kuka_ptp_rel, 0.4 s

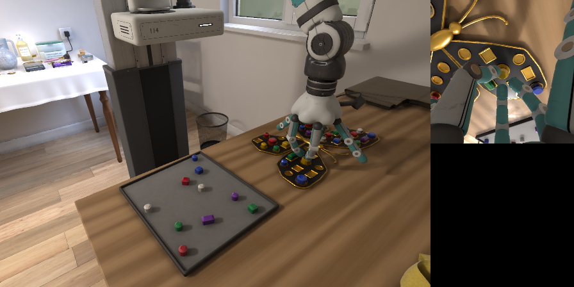R joints -10 56 88 0 36 94, 637 105 43, 0 0 -100, 11 -99 0, 19, tips 0 -17 147, 110 -36 131, 11 15 147, -10 14 147, -110 -36 132. Torso joints 744. Camera 931 -385 385, -70 50 -52, 59 81 -2

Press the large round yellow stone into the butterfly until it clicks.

PTP_REL {A1 -0.01, A2 0.19, A3 -0.01, A4 0.00, A5 -0.18, A6 0.01}
GRIP(1.9)
SET_thumb({thumb_x 0.0, thumb_y 8.1, thumb_z -0.8})
SET_middle({middle_x -4.4, middle_y -5.3, middle_z -0.7})
SET_ring({ring_x 5.4, ring_y -7.1, ring_z -0.5})
